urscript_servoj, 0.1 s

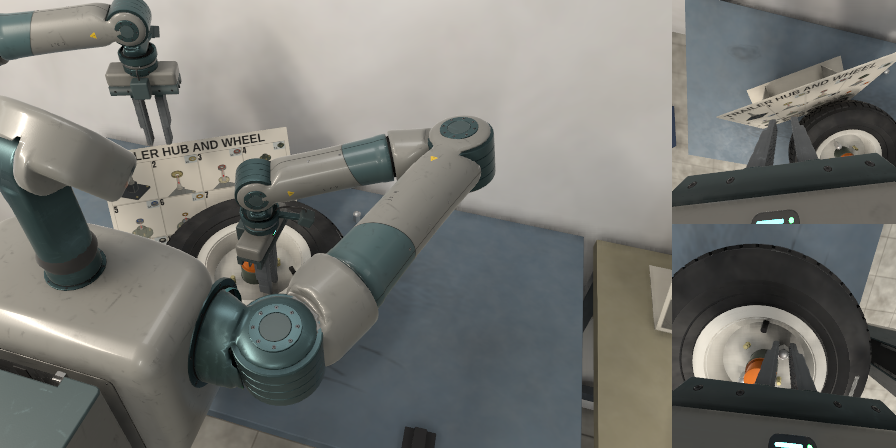R joints 96 26 -105 137 -95 78 22, 383 -80 162, 0 0 -100, -100 2 0, 18. L joints 105 44 -92 110 -77 95 -94, 560 220 323, 0 0 -100, 34 -94 0, 27. Torso joints 746. Base. Camera -279 -412 1086, 67 20 -72, 29 -96 1
servoj([1.6768, 0.4499, -1.8251, 2.3956, -1.6590, 1.3628, 0.3875]) # right
rq_move(219) # right
servoj([1.8385, 0.7641, -1.5994, 1.9138, -1.3424, 1.6540, -1.6356]) # left
rq_move(202) # left
set_torso([0.746])
set_base([0.000, 0.000, 0.0000])

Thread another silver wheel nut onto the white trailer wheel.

servoj([1.6690, 0.4485, -1.8179, 2.3950, -1.6596, 1.3694, 0.5636]) # right
rq_move(254) # right
servoj([1.8383, 0.7637, -1.5994, 1.9123, -1.3423, 1.6543, -1.6366]) # left
set_base([0.000, 0.000, 0.0003])
